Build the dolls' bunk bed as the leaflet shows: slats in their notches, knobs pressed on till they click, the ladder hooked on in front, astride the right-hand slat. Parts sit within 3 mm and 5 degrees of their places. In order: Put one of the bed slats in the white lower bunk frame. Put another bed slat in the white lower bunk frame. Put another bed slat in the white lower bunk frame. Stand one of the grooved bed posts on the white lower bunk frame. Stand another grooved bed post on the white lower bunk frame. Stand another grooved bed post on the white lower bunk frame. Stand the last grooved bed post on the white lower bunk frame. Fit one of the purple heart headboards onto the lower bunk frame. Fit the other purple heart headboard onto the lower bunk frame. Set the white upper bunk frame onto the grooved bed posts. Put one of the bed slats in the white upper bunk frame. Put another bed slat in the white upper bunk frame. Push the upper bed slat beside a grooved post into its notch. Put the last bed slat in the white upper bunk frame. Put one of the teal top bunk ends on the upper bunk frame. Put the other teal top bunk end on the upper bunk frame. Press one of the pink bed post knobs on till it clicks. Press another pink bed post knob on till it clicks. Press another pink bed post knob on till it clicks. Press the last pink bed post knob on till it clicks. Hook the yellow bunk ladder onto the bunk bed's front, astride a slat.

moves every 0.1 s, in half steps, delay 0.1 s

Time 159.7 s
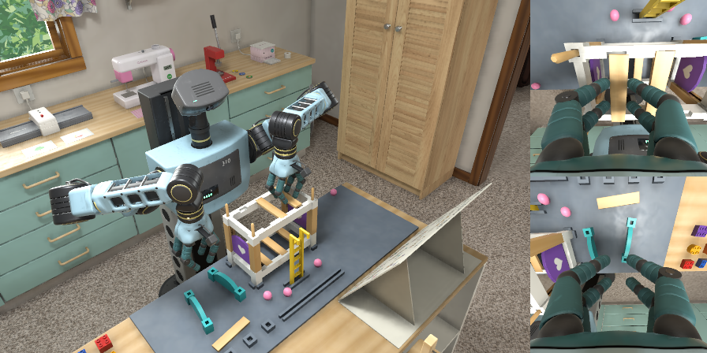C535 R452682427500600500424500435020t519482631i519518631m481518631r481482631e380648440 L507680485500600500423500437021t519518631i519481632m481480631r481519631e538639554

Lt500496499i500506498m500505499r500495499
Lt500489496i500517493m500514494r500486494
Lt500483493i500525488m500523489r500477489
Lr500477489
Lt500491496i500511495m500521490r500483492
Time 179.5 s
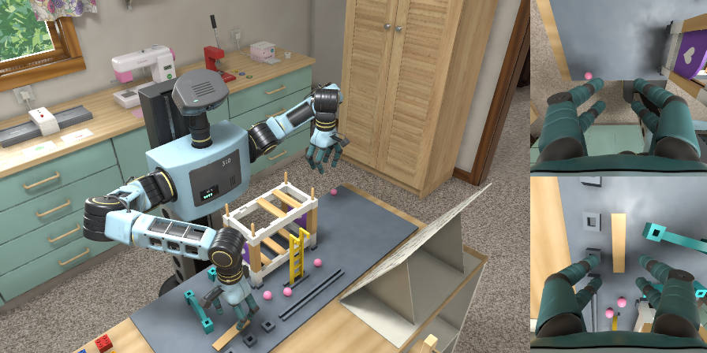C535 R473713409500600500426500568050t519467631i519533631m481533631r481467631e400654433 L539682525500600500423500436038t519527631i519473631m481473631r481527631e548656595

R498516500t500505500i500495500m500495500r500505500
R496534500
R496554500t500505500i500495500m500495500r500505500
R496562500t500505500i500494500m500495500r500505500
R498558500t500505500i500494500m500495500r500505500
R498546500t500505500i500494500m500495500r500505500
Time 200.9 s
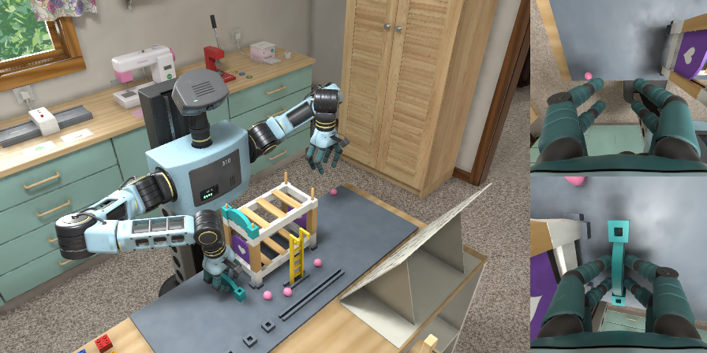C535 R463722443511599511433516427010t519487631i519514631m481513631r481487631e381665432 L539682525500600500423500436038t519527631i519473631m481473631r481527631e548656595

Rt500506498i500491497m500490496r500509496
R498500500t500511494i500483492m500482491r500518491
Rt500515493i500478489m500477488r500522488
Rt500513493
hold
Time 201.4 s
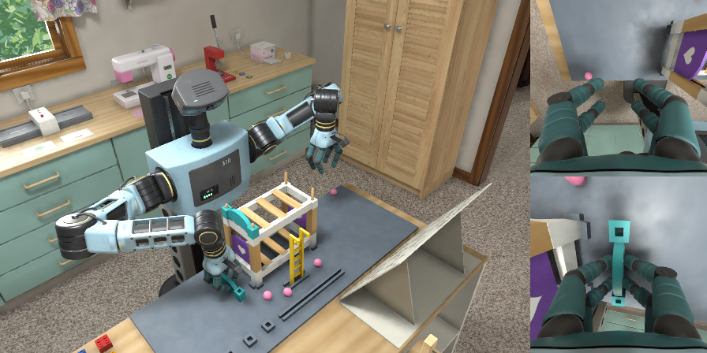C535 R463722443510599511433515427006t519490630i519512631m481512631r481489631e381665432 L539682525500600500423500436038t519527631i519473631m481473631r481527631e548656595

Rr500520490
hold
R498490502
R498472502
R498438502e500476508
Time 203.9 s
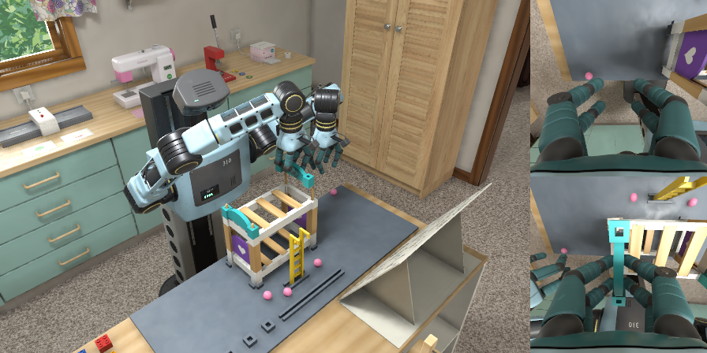C535 R515661491506600507427509433006t519490630i519512631m481512631r481489630e441633471 L539682525500600500423500436038t519527631i519473631m481473631r481527631e548656595

L496498500
hold
hold
hold
hold
hold
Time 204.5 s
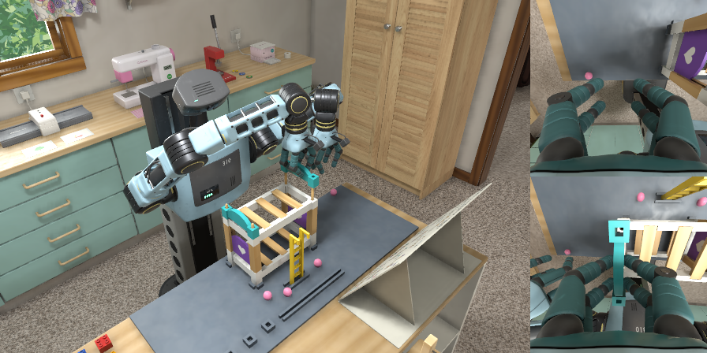C535 R517663493507600507426510433006t519490630i519512631m481512631r481489630e443635472 L539682525500600500423500436038t519527631i519473631m481473631r481527631e548656595

hold
hold
R496500500
R494500498
hold
hold
R496498500
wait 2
R498500502498502502500
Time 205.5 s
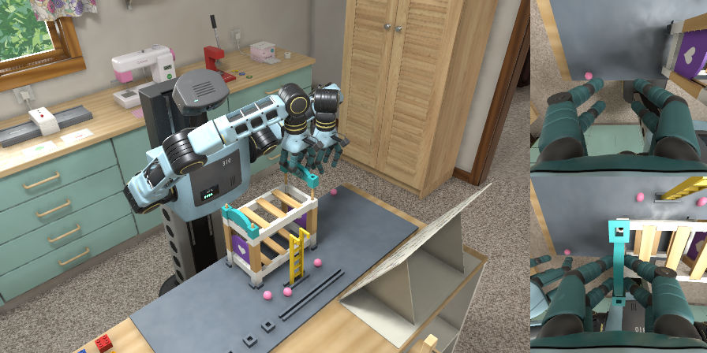C535 R517664493507600507426510433006t519490630i519512631m481512631r481489630e443634472 L539682525500600500423500436038t519527631i519473631m481473631r481527631e548656595

R498504502494502506500
R498508502494502508500
R498510502
R498512502
R498514500
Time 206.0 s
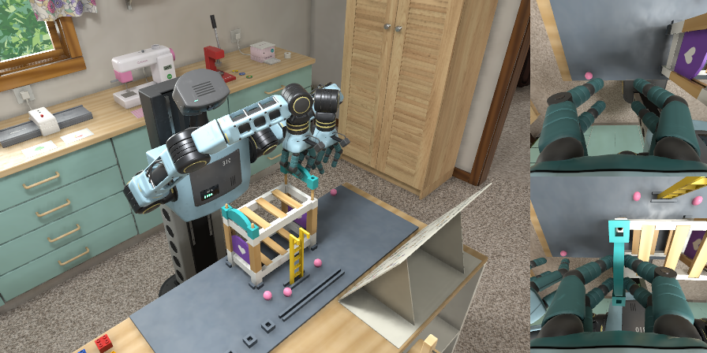C535 R517665493503600504425505434006t519490630i519512631m481512631r481489630e445635474 L539682525500600500423500436038t519527631i519473631m481473631r481527631e548656595

R498514500
R496514500
R496514500t500511496i500478488m500477487r500519491
R496514500
R498514500
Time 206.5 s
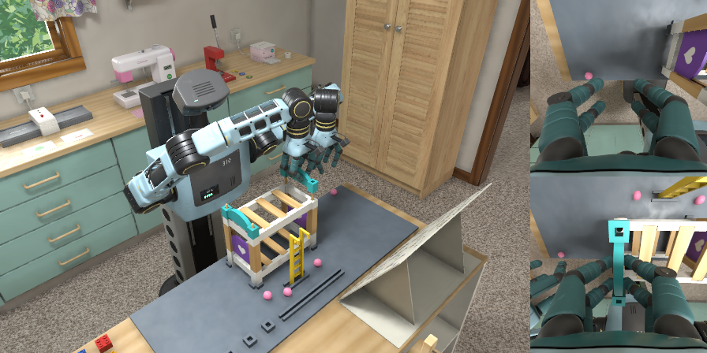C535 R517668493503600504425505434006t519489630i519512630m481511631r481489630e444635473 L539682525500600500423500436038t519527631i519473631m481473631r481527631e548656595

R498516500
R496516500
R496514500
R496514502
R496514500
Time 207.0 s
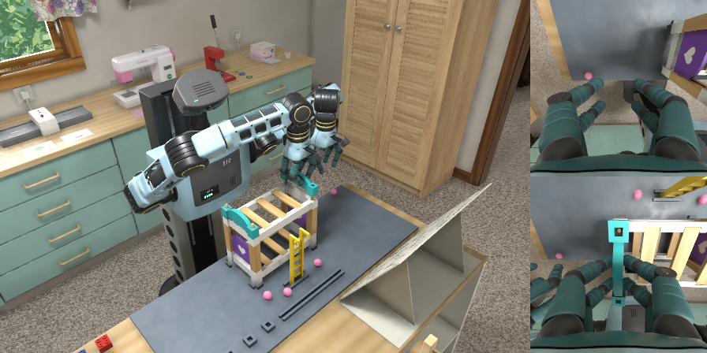C535 R517671493503600504425505434006t519489630i519512630m481511631r481489631e444636471 L539682525500600500423500436038t519527631i519473631m481473631r481527631e548656595

R496514500
R498514500
R498514500
R498514500
R496512500
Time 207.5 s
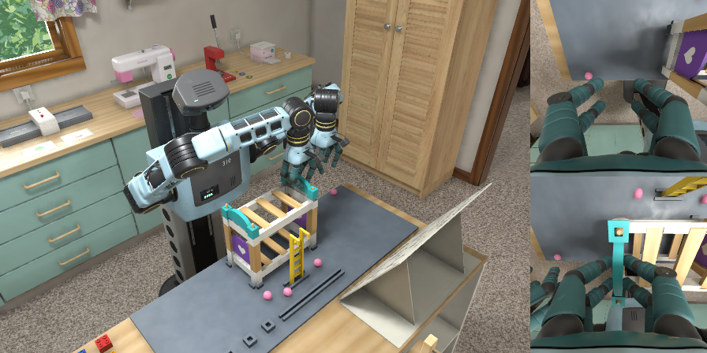C535 R517674493503600504425505434006t519489630i519512630m481511631r481489631e444636470 L539682525500600500423500436038t519527631i519473631m481473631r481527631e548656595

R496508500
hold
hold
hold
Rt500511496i500479489m500478488r500519491 L498500502t500501500i500499500m500499500r500501500
R498498500t500505498i500490495m500489495r500509496 L502510512500492500500t500507500i500494500m500494500r500507500
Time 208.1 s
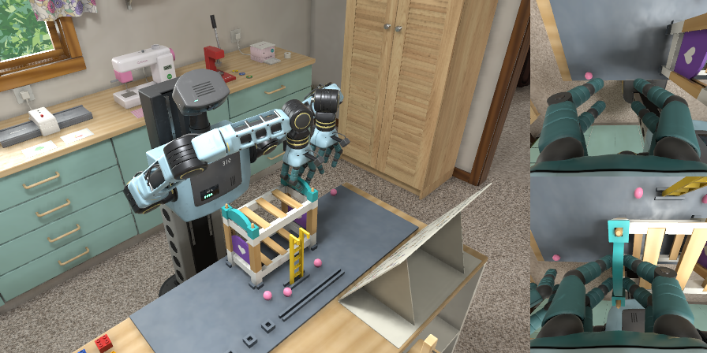C535 R517676493503600504425505434006t519489630i519512630m481511631r481489631e444637469 L539682525500600500423500436038t519527631i519473631m481473631r481527631e548656595

Rt500499500i500501500m500501500r500499500 L507524526500484500500
Rt500498500i500502500m500502500r500498500 L519550553500466500500m500495500r500505500
R498496502t500496500i500504500m500504500r500496500 L528574577500450500500
R496486502t500492500i500508500m500508500r500492500 L535594595500438500500
R496474502i500508500 L537604601502434500500
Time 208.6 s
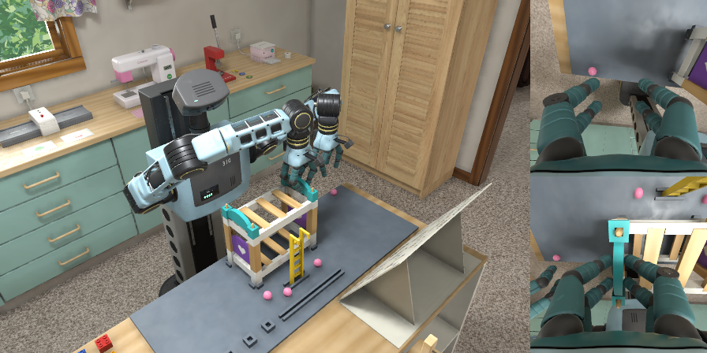C535 R517675493503600504425505434013t519485631i519515630m481515631r481485631e444637469 L543690534500600499437499423050t519534631i519467631m481467631r481533631e548664602

R496454500i500504500 L531606591502442500500
R494440498 L524602573502454500500
R484442488 L513582546502470498500
R469456471 L505560524
R442474442498500502500e449478459 L500534508
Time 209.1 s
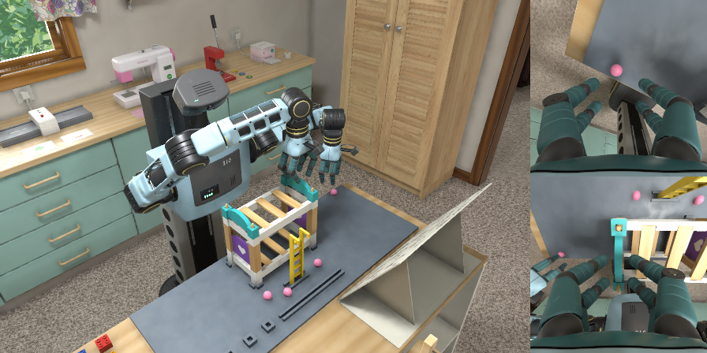C535 R516666492503600504425505434025t519479631i519521631m481521631r481479631e444635472 L549710549500600499466499406051t519534631i519467631m481467631r481533631e542686617

R414488414e420476432
R393494393e396482415
R381498383498500502500e384494411
R375498379e380504417
R373498376498500504500e382512425
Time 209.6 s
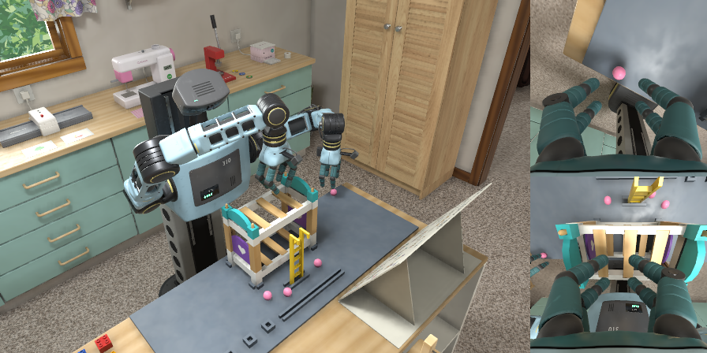C535 R499664474503600503425504434025t519479631i519521631m481521631r481479631e428632459 L549713549500600500467500406051t519534631i519467631m481467631r481533631e540688619

R373500376e384522435 L498498502
R371500374498500504500e388528443
R371504374498500504500e389536451
R371510374e393542457
R373530374496500504500e395552461
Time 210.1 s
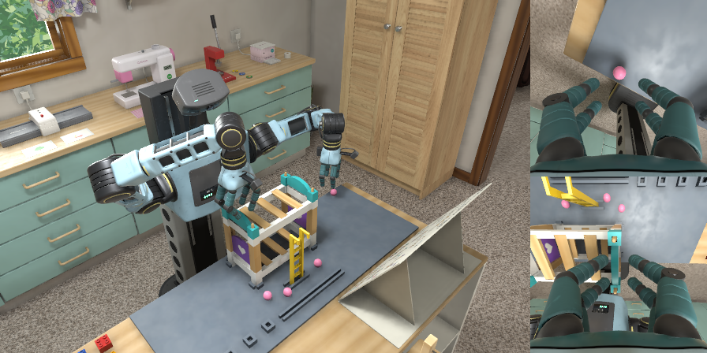C535 R475664450502600502425503434025t519479631i519521631m481521631r481479631e404636446 L549713549500600500467500406051t519534631i519467631m481467631r481533631e540688619

R379552381e399562465
R397574397
R418586422498500504500
R447576451
R473558475
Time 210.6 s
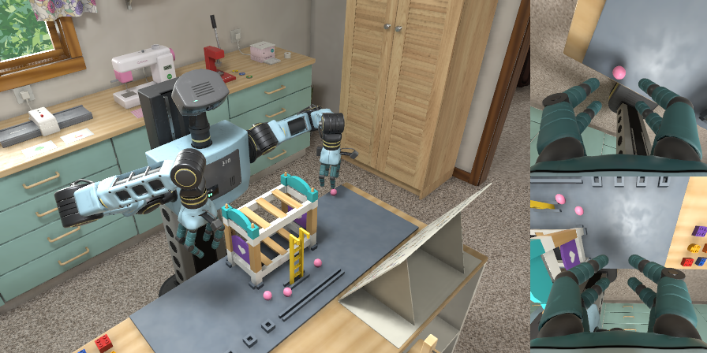C535 R454676429501600501425501434025t519479631i519521631m481521631r481479631e384648439 L549713549500600500467500406051t519534631i519467631m481467631r481533631e540688619

R488534492
hold
hold
hold
hold
hold
